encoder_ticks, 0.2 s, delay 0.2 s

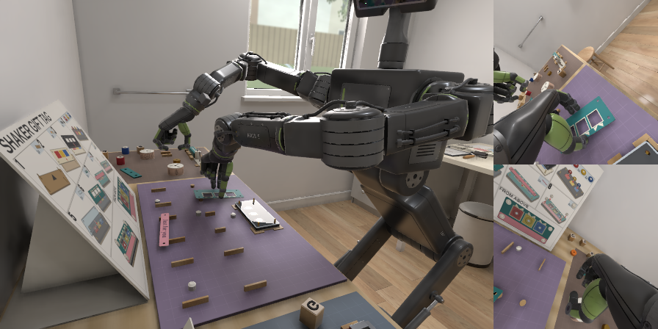R joints 117 57 -125 107 -114 57 -113, 536 -299 103, 0 -1 -100, 99 -15 0, 14, tips 17 26 106, 17 68 108, 6 43 74, -10 40 66, -21 39 60. L joints 84 7 -95 83 96 -46 -27, 438 -147 27, 9 -3 -100, 11 99 -2, 50, tips 15 -14 124, 24 -79 126, 6 -79 126, -10 -40 66, -21 -39 59. Torso joints 336. Base. Camera 683 567 345, -40 -86 -31, -91 40 5
3384,2701,630,3264,747,2691,765,14,17,26,106,17,68,108,6,43,74,-10,40,66,-21,39,60,3001,2133,965,2992,3141,1525,1737,50,15,-14,124,24,-79,126,6,-79,126,-10,-40,66,-21,-39,59,336,0,0,2048

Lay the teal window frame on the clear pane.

3383,2701,630,3263,748,2691,764,14,17,26,106,17,68,108,6,43,74,-10,40,66,-21,39,60,2995,2131,962,2987,3137,1528,1735,34,15,-19,124,24,-74,126,6,-74,125,-10,-40,66,-22,-39,59,336,0,0,2048
